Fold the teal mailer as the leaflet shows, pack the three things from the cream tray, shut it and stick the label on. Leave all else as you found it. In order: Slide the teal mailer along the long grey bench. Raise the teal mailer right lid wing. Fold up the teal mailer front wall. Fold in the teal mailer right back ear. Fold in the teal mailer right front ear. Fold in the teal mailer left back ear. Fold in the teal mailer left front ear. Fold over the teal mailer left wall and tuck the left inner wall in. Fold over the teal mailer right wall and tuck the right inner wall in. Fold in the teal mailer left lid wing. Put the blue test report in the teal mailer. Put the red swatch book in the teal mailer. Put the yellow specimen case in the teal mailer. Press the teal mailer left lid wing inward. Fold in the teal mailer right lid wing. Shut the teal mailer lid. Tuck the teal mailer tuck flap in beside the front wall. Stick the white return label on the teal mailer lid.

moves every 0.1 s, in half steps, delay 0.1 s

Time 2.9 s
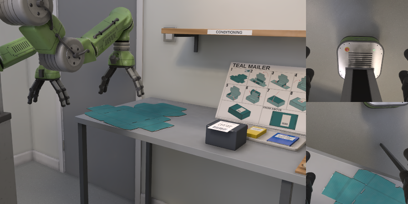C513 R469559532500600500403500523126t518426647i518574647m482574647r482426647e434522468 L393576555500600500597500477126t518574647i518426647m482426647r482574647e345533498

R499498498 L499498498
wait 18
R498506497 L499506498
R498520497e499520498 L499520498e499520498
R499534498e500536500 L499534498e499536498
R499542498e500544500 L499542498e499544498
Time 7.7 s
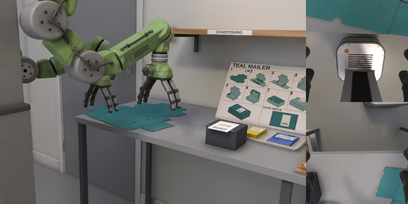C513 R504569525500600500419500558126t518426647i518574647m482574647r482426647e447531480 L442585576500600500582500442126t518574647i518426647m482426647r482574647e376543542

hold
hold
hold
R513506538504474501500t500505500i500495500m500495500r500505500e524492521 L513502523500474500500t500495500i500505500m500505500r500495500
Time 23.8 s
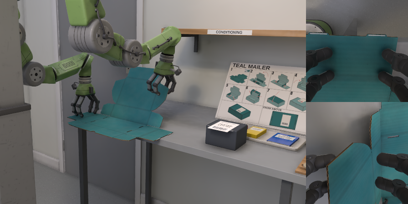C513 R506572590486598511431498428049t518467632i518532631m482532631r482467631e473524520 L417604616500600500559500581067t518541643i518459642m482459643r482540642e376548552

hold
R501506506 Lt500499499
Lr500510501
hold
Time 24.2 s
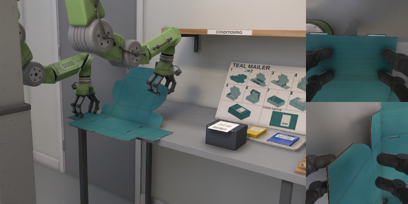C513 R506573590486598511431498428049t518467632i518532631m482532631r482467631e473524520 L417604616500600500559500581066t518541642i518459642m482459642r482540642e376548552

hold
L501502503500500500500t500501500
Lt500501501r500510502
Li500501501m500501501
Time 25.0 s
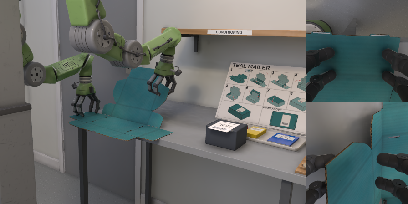C513 R507573591486598511431498428049t518467632i518532631m482532631r482467631e473524520 L417604617500600500559500581064t518541643i518461643m482461643r482547644e376548552

Lr500497500
Li500499500r500495499
Lr500495499
hold
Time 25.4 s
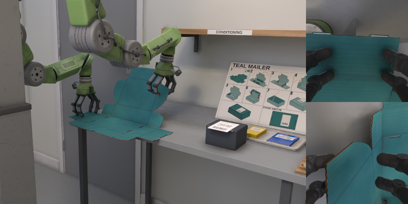C513 R507573591486598511431498428049t518467632i518532631m482532631r482467631e473524520 L417604617500600500559500581067t518541643i518459642m482459643r482544643e376548552

R510500492 Lt500504503i500496504m500496504r500502503
R545506477 Lt500509504i500491504m500491504r500509504
R570510458 Lt500512503i500488503m500488503r500512503
R554506435503498495500 Li500489501m500489501r500511501
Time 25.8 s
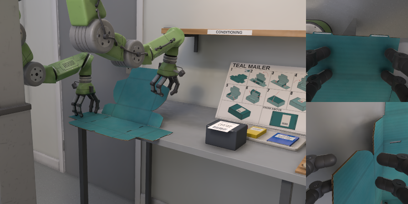C513 R512574588486598511431498428049t518467632i518532631m482532631r482467631e475524520 L417603617500600500559500581078t518548646i518454646m482453646r482547646e376548552

R516500419507494490500 L500500493500496500500i500490500m500491500r500509500
R472496406511492483500 L502492479500484500500i500493500m500496500r500508500
R443492402512492479500 L505482467502468501500i500497500m500499500r500506500
R428492399512490479500 L516478462502450501500i500501500m500502500r500501500
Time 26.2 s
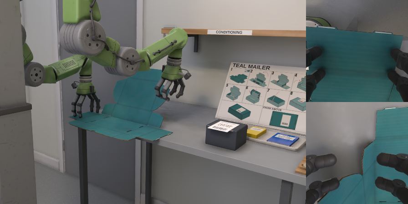C513 R514574571494598517434508426049t518467632i518532631m482532631r482467631e471529507 L418602615500600500553500585095t518554647i518443646m482444647r482557647e375548551

R425496408511490481500 L525482464500438500500i500503500r500497500
R415514433507494486500 L531486465498434499500
R403530461505496489500 L532486466498432499500
R395542477502498489500 L532486466500432500500
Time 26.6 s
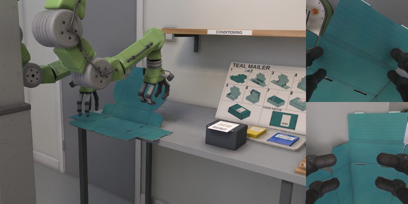C513 R498575555506597524440522423049t518467632i518532631m482532631r482467631e451537485 L423598608500600500512500599093t518554647i518445646m482445646r482555647e375548548

R391544479502500489500 L532488466500432500500
R389544478504500491500 L536492469500432500500
R389542478503500492500 L543500471498432499500
R391542479503498492500 L553508475498430499500
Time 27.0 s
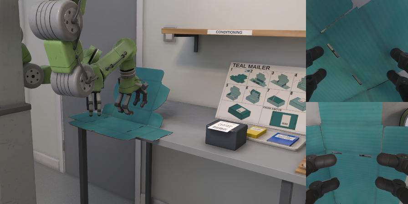C513 R476584551513596526442529424049t518467632i518532631m482532631r482467631e441540467 L430596601500600501464499593093t518554647i518445646m482445646r482555647e376549547

R394546482503498492500 L558514479500432500500
R399550485503500492500 L559516480500434500500
R413558490503500495500 L551520481499442497500
R441570499502500497500 L528526490499466497500
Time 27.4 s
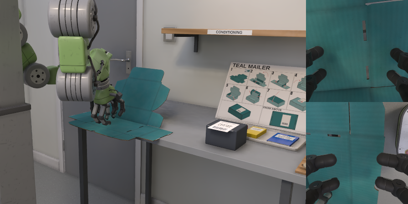C513 R455593548520594527444534424049t518467632i518532631m482532631r482467631e447540455 L442599597499600500425499567093t518554647i518445646m482446646r482555647e382549549

R466578504 L508532496
R485570504 L497536498
R498552506 L496534499500500500500
R514528519 L494534498r500498501
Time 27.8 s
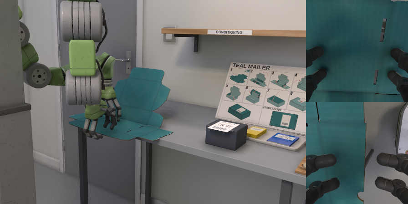C513 R449608548521594528445535424049t518467632i518532631m482532631r482467631e451543456 L445603596501600501419500559093t518554646i518446646m482446646r482556646e384549550

R524510533 Li500500501
R528502541
R526494537 L493534500m500499501r500497502
R518472527 L493534500499500502500i500499502r500496502
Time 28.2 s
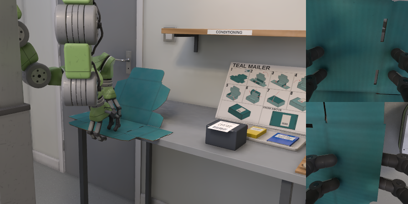C513 R453609554521594528445535424048t518468631i518532631m482532631r482468631e449544460 L445603596501600501419500559093t518555646i518446646m482446646r482556646e384549550

R512450518 Lt500499501
R513442521 Lr500495502
R519444530
R526450540i500497499m500497499 Lm500498501
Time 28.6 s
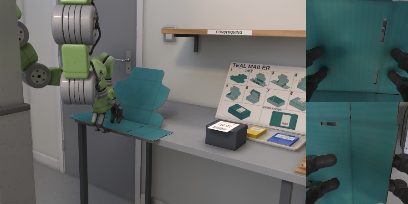C513 R456601557521594528445535424052t518467631i518535632m482535632r482468631e447544463 L445603596501600501419501559092t518555647i518446646m482446647r482556646e384549550

R532460548i500496499m500496499
R538476555i500495499m500495499 Lt500499500r500494501
R539490557i500494498 Lt500499500m500498500
R535504552i500493498m500494498 Li500499501r500494501
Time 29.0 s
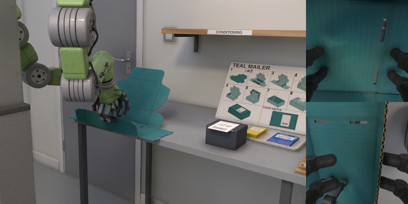C513 R462594565520594528445535424052t518467632i518536632m482535632r482468631e446544471 L445603596502600501419501559092t518554647i518446647m482446647r482556646e384549550

R529512546i500493498
R525518538i500493498m500494498 Lm500498500r500493502
R520518531m500495499
R514514519i500494499
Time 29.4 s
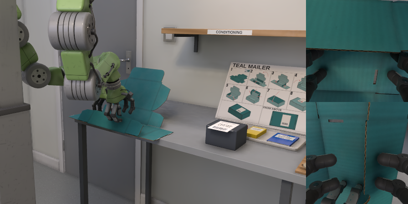C513 R467596573520594528445535424049t518467632i518533630m482531630r482468631e446545479 L445603596501600501419501559092t518554646i518446646m482446647r482555646e384549550

R506504509i500495500m500497501 Li500499502
R496494495m500498501 Lr500493502
R488486485m500498501
R482486476i500497501
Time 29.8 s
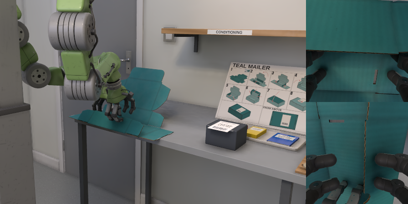C513 R466595572520594528445535424046t518467632i518530630m482530631r482468631e447545480 L445603596501600501419501558092t518554647i518446647m482445647r482555646e384549550

R479492471i500499501m500500501 Lm500501500r500492502
R476500467m500502500
R478506468i500501501
R479512471i500502501m500502500
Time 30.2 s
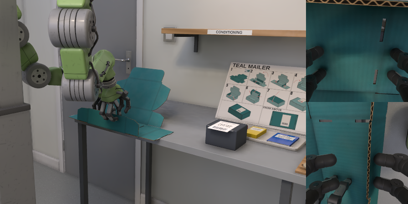C513 R461593565521594528445535424045t518467632i518529631m482530631r482468631e446544473 L445603596501600501419501558092t518554647i518446647m482445647r482555646e384549550

R481516475i500502501
R488512485i500503500m500501500 Lr500491502
R496508495 Lt500500501i500500501
hold
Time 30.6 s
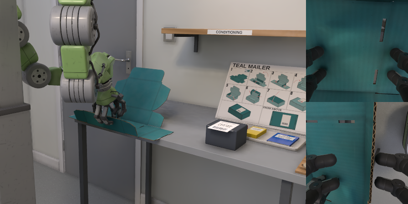C513 R458595560521594528445535424048t518467632i518531632m482532631r482468631e447544467 L445603596501600501419501558092t518554647i518446647m482445647r482555646e384549550

Lt500501500
hold
Lr500490502
hold
hold
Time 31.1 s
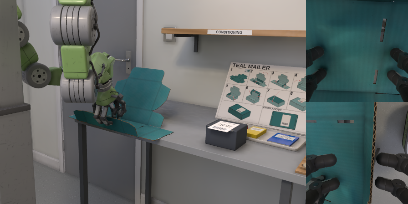C513 R458596560521594528445535424049t518467632i518532631m482532631r482468631e447544467 L445603596501600501419501558092t518554647i518446646m482445647r482555646e384549550

R504500505 Lm500501499
Lr500489502
R504502505
hold
Lm500499500
R504500505 Lm500499501
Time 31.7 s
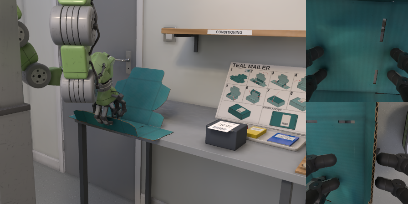C513 R458596561521594528445535424049t518467632i518532631m482532631r482468631e447544467 L445603596501600501419500558092t518554647i518446646m482447646r482555646e384549550

R518474495 Lr500488502
R537436481
R566436474500500507500
R594466474497502515500
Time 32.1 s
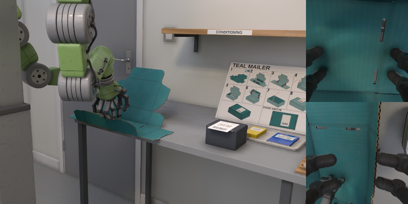C513 R463587558520594529445535424049t518467632i518532631m482532631r482468631e446543465 L445603596501600501419500558092t518554647i518445646m482445647r482555646e384549550

R613494475495504521500
R618502476495504521500 Lm500501500
R619502474495504521500 Lt500502500
R618504476495506521500 Lr500487502
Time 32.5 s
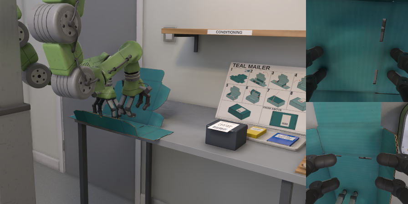C513 R485585552507596527439525425049t518467632i518532631m482532631r482468631e441541470 L445603596501600501419500558093t518554647i518445646m482445647r482555646e384549550

R606516497497506522500
R590536524497508522500
R573556552496508524500
R561566570497510522500
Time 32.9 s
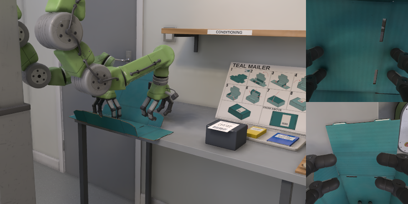C513 R504590552491596525432513428049t518467632i518532631m482532631r482468631e451541484 L445603596501600501419500558093t518554647i518445646m482445647r482555646e384549550

R548566583498508518500
R533558587499506509500 Lr500486502
R506542577501504503500 Li500501502
R479524553500502500500
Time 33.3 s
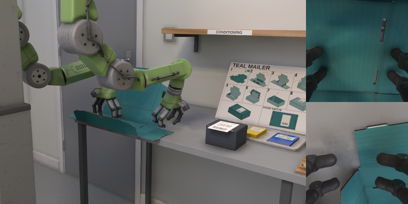C513 R513602568481595524428503430049t518467632i518532631m482532631r482468631e468540499 L445603596501600501419500558093t518555647i518445646m482446647r482555646e384549550

R463514538
R459508532 Lt499500500
R458496515497514501500
R460478492492532504500 Lr500485502
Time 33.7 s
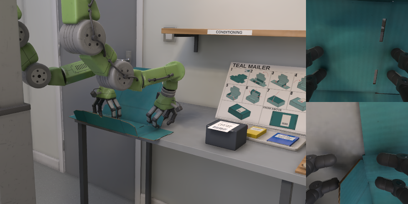C513 R505604575482595524427503431049t518467632i518532631m482532631r482468631e467540502 L445603596501600501419501558094t518555647i518445646m482446647r482555646e384549550

R456472483486552503500
R453474488480566501500 Lt500499500
R452480499476572496500
R451486508477574492500
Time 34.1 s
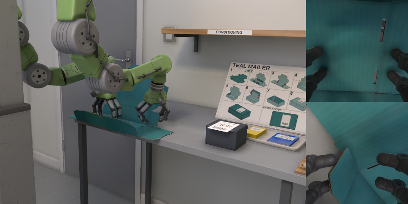C513 R496598571490597520407497464049t518467632i518532631m482532631r482466631e460542497 L445603596501600501419501558094t518555647i518445646m482446647r482555646e384549550

R453494516481574489500r500502500 Lt501499500
R455500520485576490500 Li500502502
R459506528491576496500r500503500
R462510535498576503500 Lt500499500r500485502
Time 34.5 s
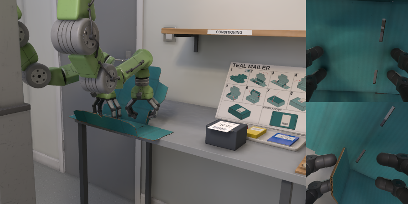C513 R487596574505599509402503517049t518467632i518532631m482532631r482466631e455543498 L445603596501600501419501558094t518555647i518445646m482446647r482555646e384549550

R458516537501568506500r500503500
R452520540503554507500r500503500
R452520542502532504500r500503499
R461518546r500503499 Li500503502
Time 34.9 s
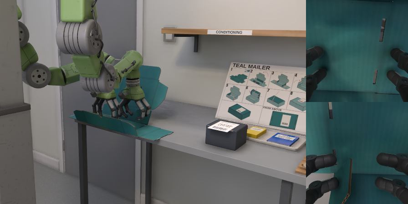C513 R477599581505600507418500558049t518467632i518532631m482532631r482467632e453543502 L445603596501600501419501558093t518554647i518445646m482446647r482555646e384549550

R474518545r500503499 Lr500484502
R488514547
R497512537i500505501 Li500505501m500500499r500486502
Ri500510502 Lm500499499r500488502
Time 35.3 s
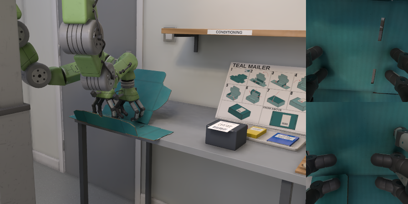C513 R472601587504599509418498557040t518467632i518524630m482532631r482469631e453543507 L445603597502600500417501556094t518554647i518444647m482447648r482551646e384549551

R512502503i500513502 Lr500489502
R524490475i500515502 Li500505500m500497498r500490502
R537484462i500514501r500499500 Lm500496498
R550482461495502497500i500509500 Lm500496499r500489503
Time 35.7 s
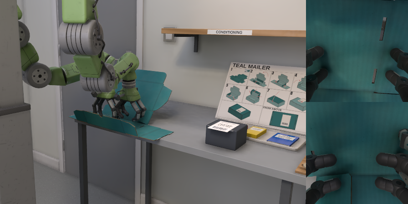C513 R475600584504599509418498558051t518467632i518534632m482532631r482470631e453543505 L445603597501600501417501556092t518554647i518446646m482447646r482553646e384549551

R548488468495488497500i500499500r500498501 Lm500499500r500490503
R535490477497472498500i500495500
R524494482497462498500i500494500 Li500504502m500501501
R520494485495460497500i500496500
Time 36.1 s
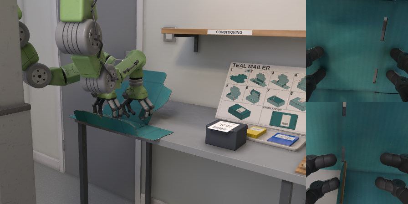C513 R483597578505600509412500547052t518467632i518536631m482532631r482468631e454543501 L446603597501600502418500557091t518554647i518446646m482445646r482554647e384549550

R515476486495466497500 Lr500489502
R510450485497478498500e500480493 Lm500501500e492506494
R504452491500488500500
Li500503503
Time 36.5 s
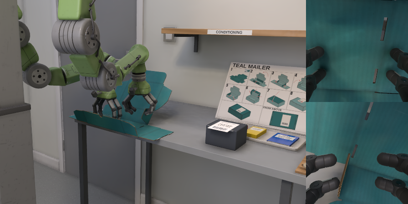C513 R485590574505600508404503528050t518467632i518533631m482532631r482468631e454541499 L445603597501600502418500557092t518554647i518446646m482445646r482554647e384549550

R501498503
Lr500490502
R501502503498502499500
R501490491497518501500
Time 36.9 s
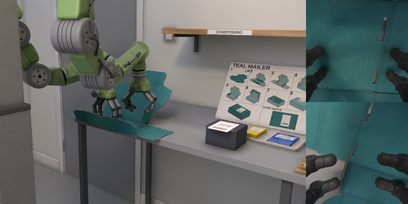C513 R485589574505600508404503527049t518467632i518533632m482532631r482468631e454540499 L445603597502600501418501557091t518554647i518446647m482446646r482554647e384549550

R498476477498540503500
R495476465498564506500 Li500502502
R492488458498582506500
R492500454497590508500
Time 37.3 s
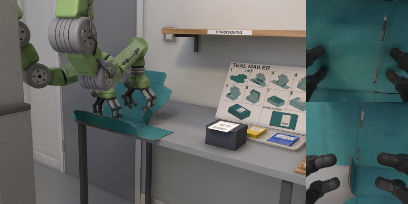C513 R484585568505600506418501557049t518467632i518533631m482532631r482468631e453540496 L445603597502600501418501557091t518554647i518446647m482446646r482554647e384549550

R495504453497592508500
R494504455497592508500 Li500502501r500491502
R494504455496594507500
R490508450496592507500
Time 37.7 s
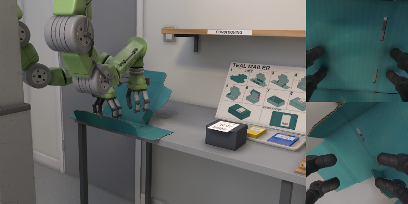C513 R482585558502600502470498595049t518467632i518533632m482532631r482468631e451542490 L445603597502600501418501557092t518554647i518446647m482446646r482554647e384549550

R486516445498592503500 Li500501501
R484528446499584502500
R485534454499572502500
R490544472499548502500
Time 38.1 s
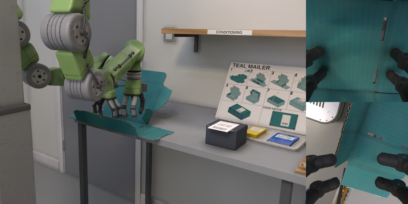C513 R479589546500600501531499595049t518467632i518533632m482532631r482468631e447545481 L445603597501600501418500557092t518554647i518446646m482446646r482554647e384549550

R497552491 Li500501502
R502558501 Lr500492501
R502558504
R508534517500486500500
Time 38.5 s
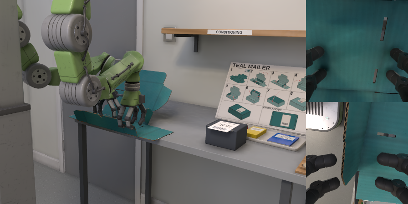C513 R478599544500600500545500589049t518467632i518533632m482532631r482468631e445548476 L445603597502600501418501557092t518554647i518446646m482446646r482554646e384549550

R517502536500468500500
R517482550500448500500 Lt500501500i500501502
R507480551500434500500
R494484544500424500500 Lr500493502
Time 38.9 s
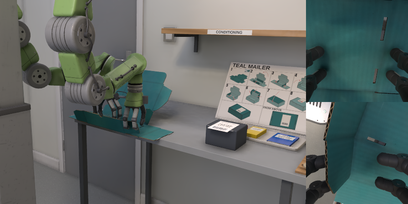C513 R481600550500600500520500598049t518467632i518533632m482532631r482467632e447549481 L445603597502600501418501557092t518554646i518446646m482446646r482554646e384549550

R486486542500422500500r500501499 Li500500502
R479492539500422500500
R474496538500422500500
R469502535500422500500t500501499
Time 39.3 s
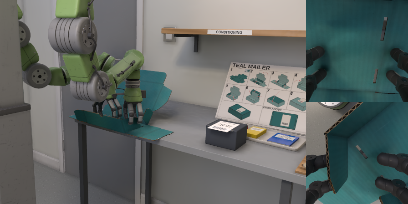C513 R477597558500600500465500594050t518467632i518533632m482532631r482467631e450547487 L446603597502600501418501557092t518554646i518447647m482446646r482554646e384549550

R464508531500422500500
R459514535500436500500t500502499 Li500499501
R451518544502454501500
R449518540502474501500
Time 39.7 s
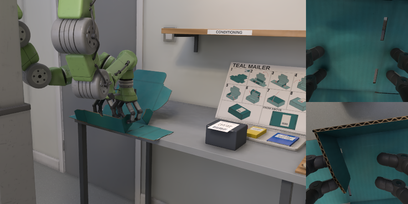C513 R469599565501600500425500566050t518467631i518533632m482532631r482468631e450546491 L446603597502600501418501557092t518554646i518447647m482446646r482554646e384549550

R449516526 Lr500493502
R455516513499498502500t500502500
R464516510m500505501 Lr500495503
R479512503m500503501 Lr500495503
